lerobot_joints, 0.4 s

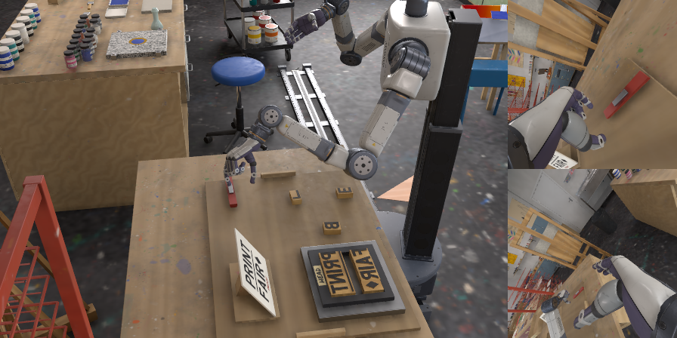R joints 31 34 -9 143 -120 78 -66, 436 -72 360, 10 98 -14, 93 -15 -35, 96, tips 15 -12 123, 21 106 124, 4 106 125, -13 107 122, -28 104 102. L joints 23 32 2 98 0 -89 4, 565 507 93, -13 42 -90, -95 -32 -2, 38, tips 16 -10 124, 15 -83 125, 7 -43 74, -10 -40 66, -22 -39 59. Torso joints 719. Base. Camera 292 1808 1092, 14 -80 -58, -99 -16 -2
{"right_j1.pos": 31.2, "right_j2.pos": 33.9, "right_j3.pos": -8.9, "right_j4.pos": 143.3, "right_j5.pos": -119.7, "right_j6.pos": 77.6, "right_j7.pos": -65.6, "right_grip.pos": 100, "right_thumb_x.pos": 14.9, "right_thumb_y.pos": -12.0, "right_thumb_z.pos": 123.1, "right_index_x.pos": 21.1, "right_index_y.pos": 105.6, "right_index_z.pos": 124.2, "right_middle_x.pos": 3.9, "right_middle_y.pos": 106.3, "right_middle_z.pos": 125.3, "right_ring_x.pos": -12.6, "right_ring_y.pos": 106.7, "right_ring_z.pos": 121.6, "right_little_x.pos": -28.2, "right_little_y.pos": 104.3, "right_little_z.pos": 102.2, "left_j1.pos": 23.2, "left_j2.pos": 32.3, "left_j3.pos": 1.9, "left_j4.pos": 97.7, "left_j5.pos": 0.0, "left_j6.pos": -88.9, "left_j7.pos": 3.7, "left_grip.pos": 40, "left_thumb_x.pos": 15.5, "left_thumb_y.pos": -9.8, "left_thumb_z.pos": 124.0, "left_index_x.pos": 15.0, "left_index_y.pos": -83.2, "left_index_z.pos": 125.3, "left_middle_x.pos": 6.7, "left_middle_y.pos": -43.2, "left_middle_z.pos": 73.9, "left_ring_x.pos": -10.0, "left_ring_y.pos": -40.0, "left_ring_z.pos": 65.7, "left_little_x.pos": -21.7, "left_little_y.pos": -39.4, "left_little_z.pos": 59.3, "t1.pos": 718.8, "forward.pos": 0.0, "left.pos": 0.0, "turn_left.pos": 0.0}

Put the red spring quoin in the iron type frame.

{"right_j1.pos": 31.2, "right_j2.pos": 33.9, "right_j3.pos": -8.9, "right_j4.pos": 143.3, "right_j5.pos": -119.6, "right_j6.pos": 77.6, "right_j7.pos": -65.6, "right_grip.pos": 100, "right_thumb_x.pos": 14.9, "right_thumb_y.pos": -12.0, "right_thumb_z.pos": 123.1, "right_index_x.pos": 21.1, "right_index_y.pos": 105.6, "right_index_z.pos": 124.3, "right_middle_x.pos": 3.9, "right_middle_y.pos": 106.3, "right_middle_z.pos": 125.3, "right_ring_x.pos": -12.6, "right_ring_y.pos": 106.7, "right_ring_z.pos": 121.6, "right_little_x.pos": -28.2, "right_little_y.pos": 104.3, "right_little_z.pos": 102.2, "left_j1.pos": 28.4, "left_j2.pos": 27.2, "left_j3.pos": -4.3, "left_j4.pos": 90.2, "left_j5.pos": -5.8, "left_j6.pos": -85.5, "left_j7.pos": 7.5, "left_grip.pos": 40, "left_thumb_x.pos": 15.5, "left_thumb_y.pos": -9.9, "left_thumb_z.pos": 124.1, "left_index_x.pos": 15.0, "left_index_y.pos": -83.4, "left_index_z.pos": 125.3, "left_middle_x.pos": 6.7, "left_middle_y.pos": -43.1, "left_middle_z.pos": 73.7, "left_ring_x.pos": -10.0, "left_ring_y.pos": -40.1, "left_ring_z.pos": 65.8, "left_little_x.pos": -21.5, "left_little_y.pos": -39.4, "left_little_z.pos": 59.3, "t1.pos": 718.9, "forward.pos": 0.0, "left.pos": -0.2, "turn_left.pos": 0.0}
